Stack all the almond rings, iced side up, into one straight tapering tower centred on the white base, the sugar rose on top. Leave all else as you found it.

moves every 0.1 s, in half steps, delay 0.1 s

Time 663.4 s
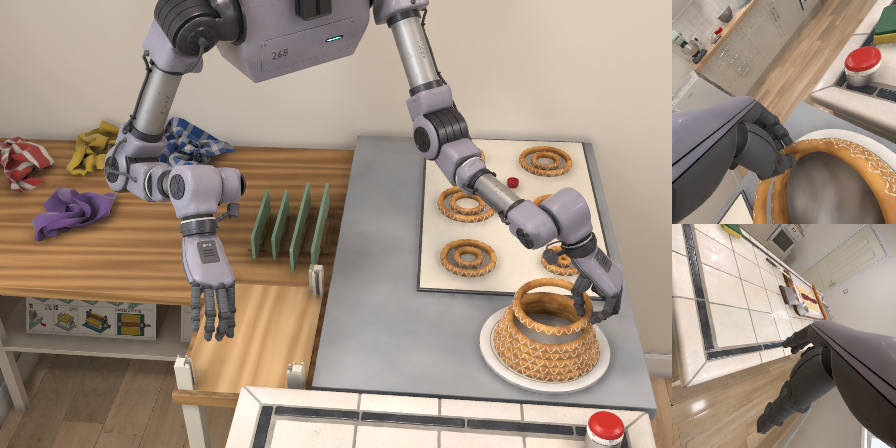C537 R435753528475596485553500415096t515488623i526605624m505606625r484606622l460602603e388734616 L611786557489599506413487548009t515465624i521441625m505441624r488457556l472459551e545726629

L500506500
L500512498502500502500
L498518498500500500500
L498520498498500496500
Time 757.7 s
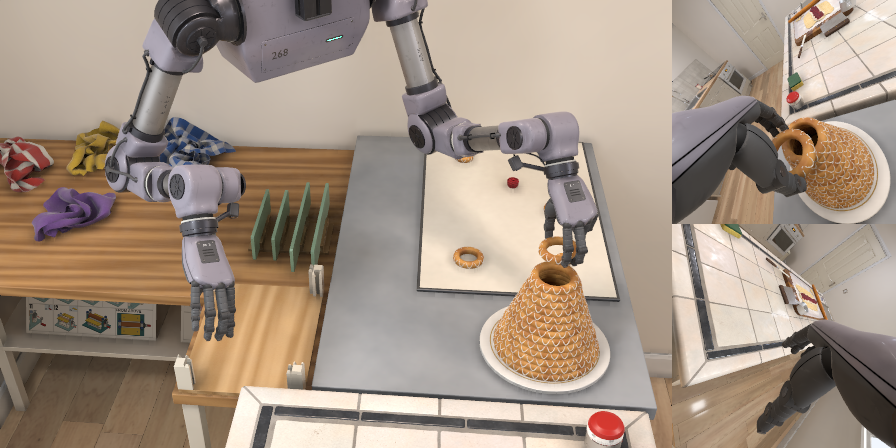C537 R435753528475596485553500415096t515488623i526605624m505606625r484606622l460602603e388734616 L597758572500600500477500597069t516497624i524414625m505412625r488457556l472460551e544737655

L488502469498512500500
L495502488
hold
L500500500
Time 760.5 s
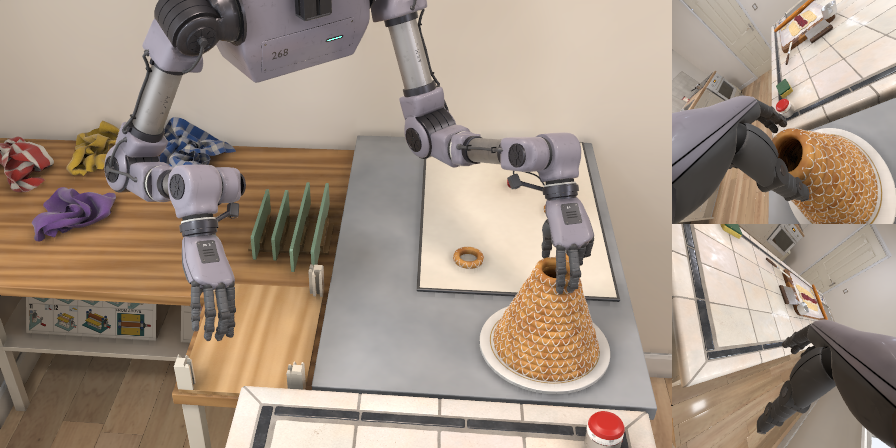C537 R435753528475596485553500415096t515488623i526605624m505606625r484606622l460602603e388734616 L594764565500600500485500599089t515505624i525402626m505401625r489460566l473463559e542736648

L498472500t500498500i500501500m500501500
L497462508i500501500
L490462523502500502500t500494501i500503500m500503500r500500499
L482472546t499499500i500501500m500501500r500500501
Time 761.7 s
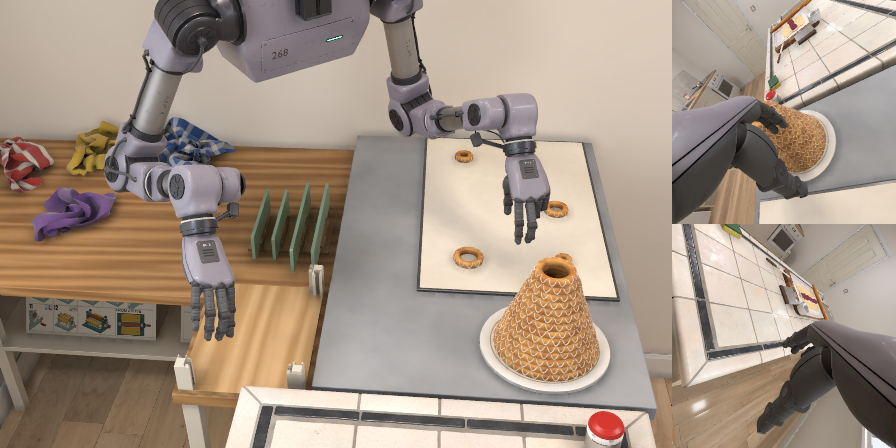C537 R435753528475596485553500415096t515488623i526605624m505606625r484606622l460602603e388734616 L580762600500600501485499599083t515502625i525405626m505404625r489460566l473463559e534741685

L468574575500500500500
L469576571
L470578573
L470576573
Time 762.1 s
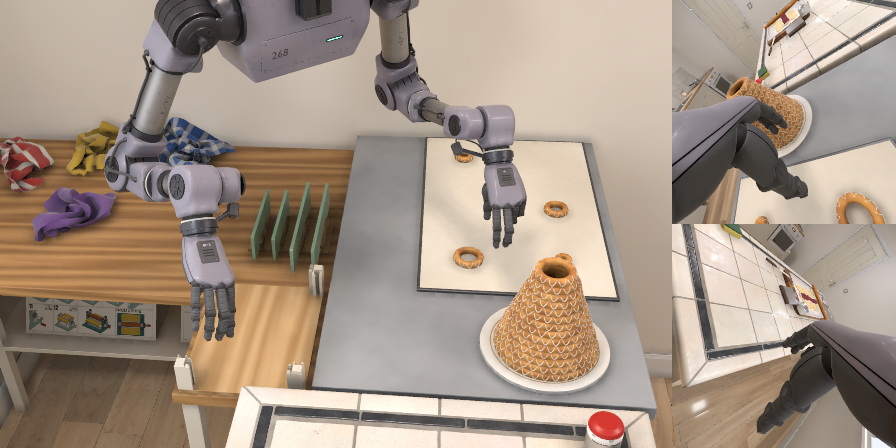C537 R435753528475596485553500415096t515488623i526605624m505606625r484606622l460602603e388734616 L572780619500600501485499599083t515502625i525404626m505404625r489460566l473463559e525734712

L470576573
L473572564
L478564552
L487548533
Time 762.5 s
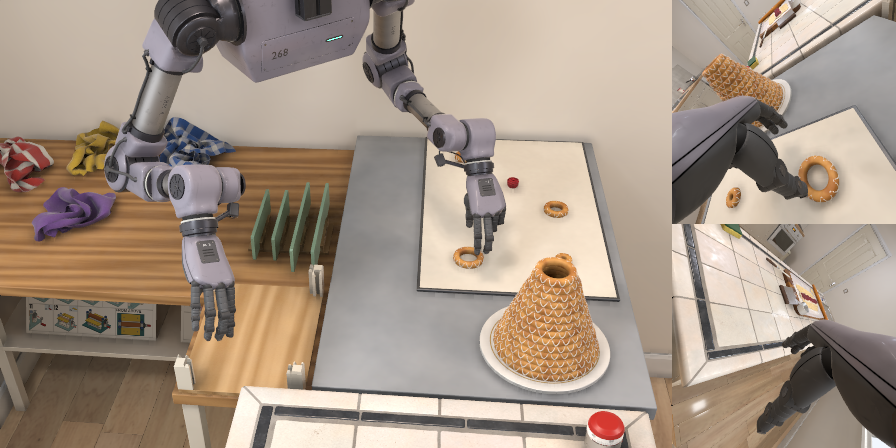C537 R435753528475596485553500415096t515488623i526605624m505606625r484606622l460602603e388734616 L566794632500600501485499599083t515502625i525404626m505404625r489460566l473463559e520729721

L493530515
L498516504
hold
hold
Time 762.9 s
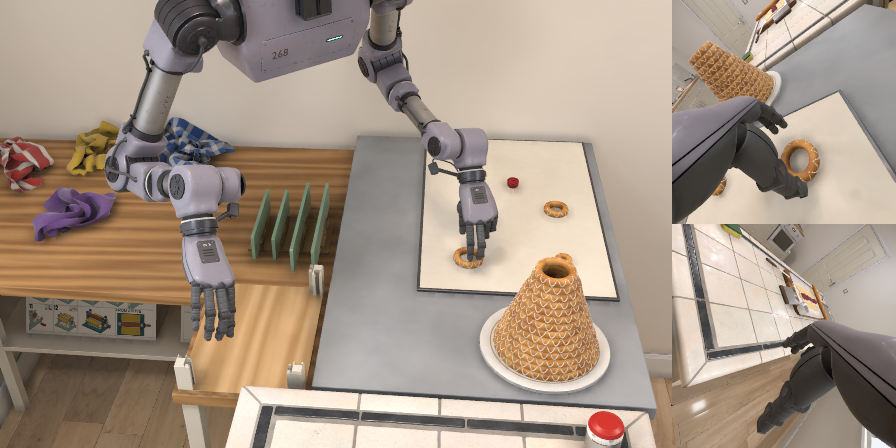C537 R435753528475596485553500415096t515488623i526605624m505606625r484606622l460602603e388734616 L564802637500600501485499599083t515502625i525404626m505404625r489460566l473463559e518728723

L500500500
L500502500
L502512500
L504522500
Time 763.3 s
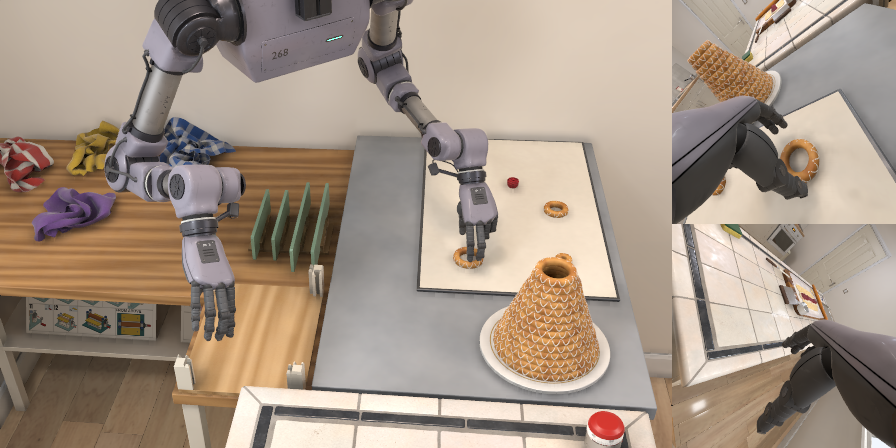C537 R435753528475596485553500415096t515488623i526605624m505606625r484606622l460602603e388734616 L565803637500600501485499599083t515502625i525404626m505404625r489460566l473463559e518729722

L502530500
L500532500
L500528498498500498500
L502522500
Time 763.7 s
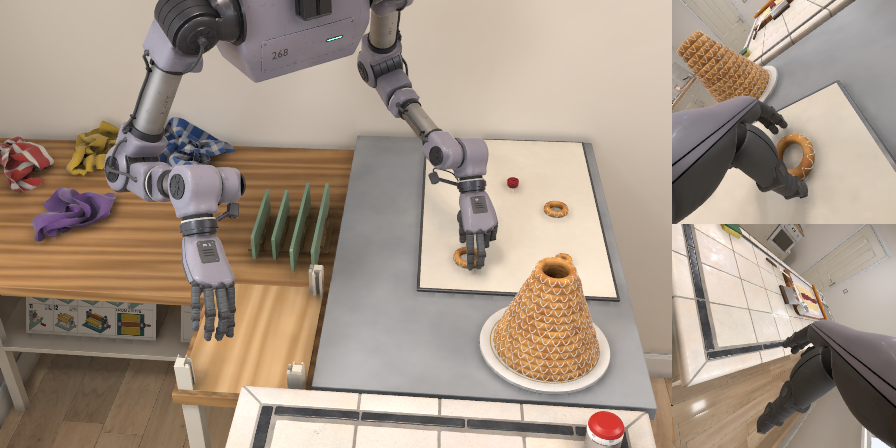C537 R435753528475596485553500415096t515488623i526605624m505606625r484606622l460602603e388734616 L565808636500600500485500599083t515502625i525404626m505404625r489460566l473463559e518730720

L500514502500500500500
L500504500
hold
Lt500499500i500501500m500502500
Lt500496500i500504500m500505500
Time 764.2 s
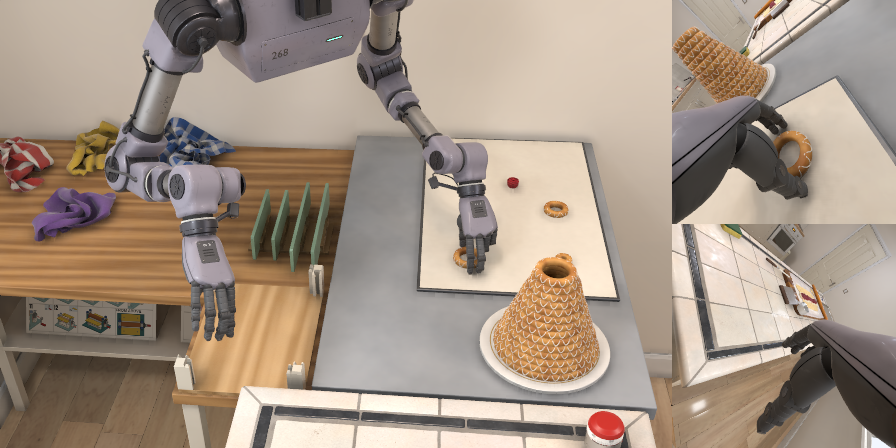C537 R435753528475596485553500415096t515488623i526605624m505606625r484606622l460602603e388734616 L565811637500600500485500599083t515502625i525405626m505404625r489460566l473463559e517731719

hold
Lt500496500i500504500m500505500
Lt500496500i500504500m500505500
Lt500496500i500504500m500505500
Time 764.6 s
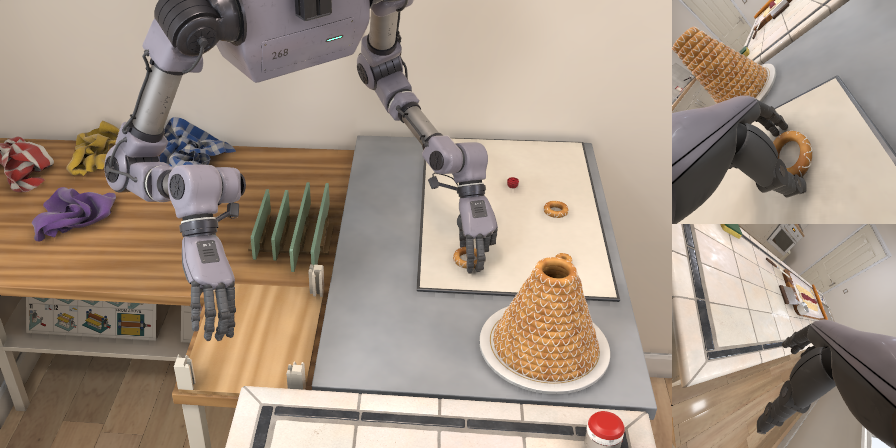C537 R435753528475596485553500415096t515488623i526605624m505606625r484606622l460602603e388734616 L565811637500600500485500599072t515497625i524410626m505410625r489460566l473463559e517731719

Lt500496500i500504500m500505500
Lt500496500i500504500m500505500
Lt500496500i500504500m500505500
Lt500501500i500504500m500500499
Lt499500500i500500499m500501500
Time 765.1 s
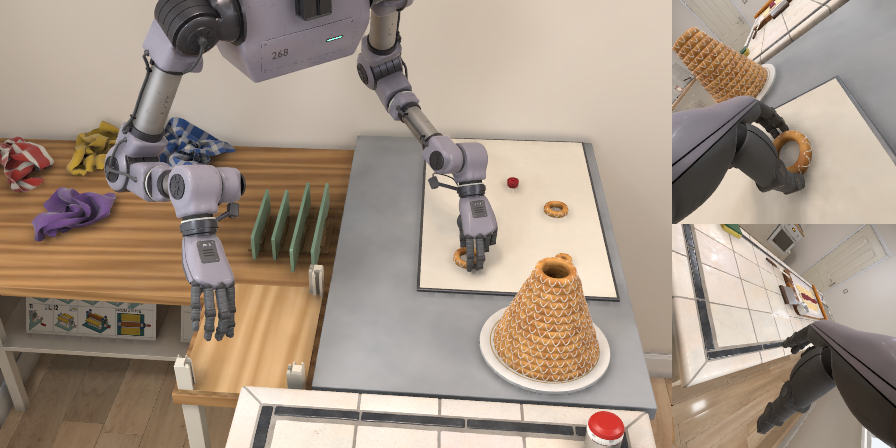C537 R435753528475596485553500415096t515488623i526605624m505606625r484606622l460602603e388734616 L565811636500600500485500599064t515494625i524414626m505415625r489460566l473463559e517731719

Lt500494500i500501500m500502500r500500499
Lt500489500i500503500m500505500r500500497l500500498
Lt501488499i500505500m500506499
Lt501489500r500500497l500500497
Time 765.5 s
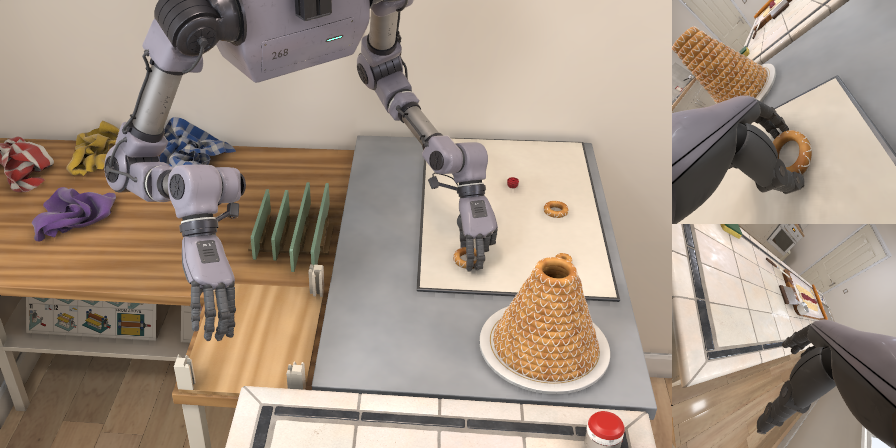C537 R435753528475596485553500415096t515488623i526605624m505606625r484606622l460602603e388734616 L565811637500600500485500599062t515492625i524415625m505415625r489460564l473463558e517731719

Lt501489500i499507500m500508499r500500497
Lr500500497l500500498
Lt501489499r500500497l500500498
hold
L500498500t501488499r500499497l500499498
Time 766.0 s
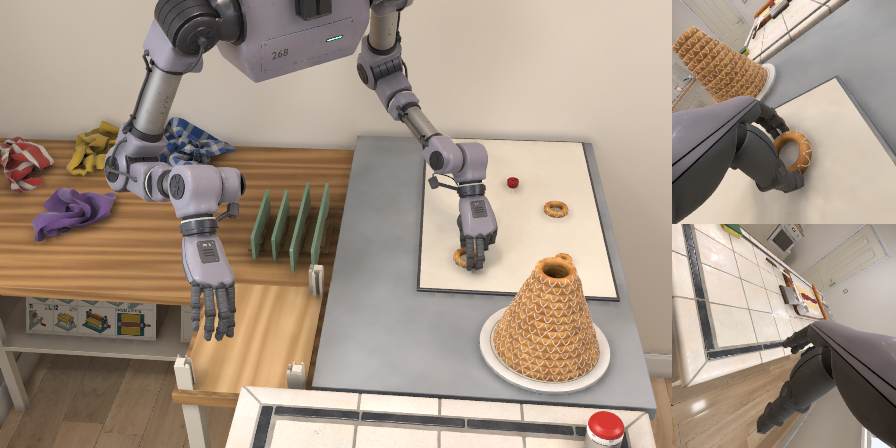C537 R435753528475596485553500415096t515488623i526605624m505606625r484606622l460602603e388734616 L565811637500600500485500599060t515492625i524417625m505417625r489460560l473463555e517731719

L500488500
L500474500
L504454496r500499498l500499498
L507438485
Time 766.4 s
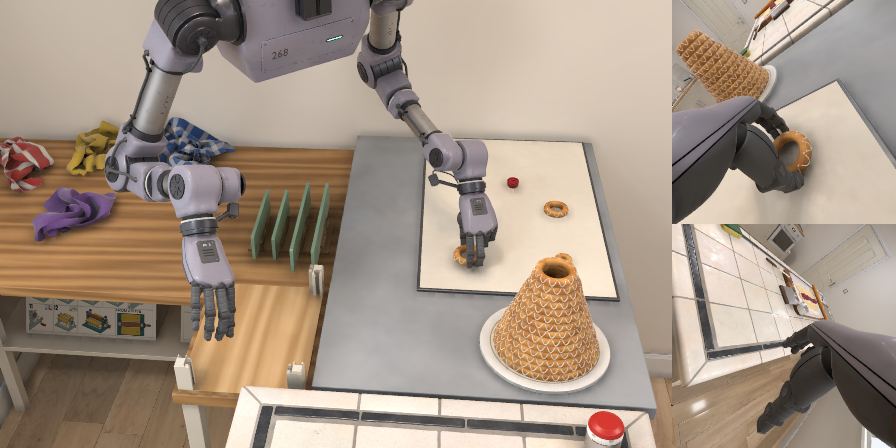C537 R435753528475596485553500415096t515488623i526605624m505606625r484606622l460602603e388734616 L565808636500600500485500599060t515492624i524417625m505417625r488459558l473462553e517730720

L515426465500502500500
L522426448
L529424436500504500500r500499500l500499499
L529426432
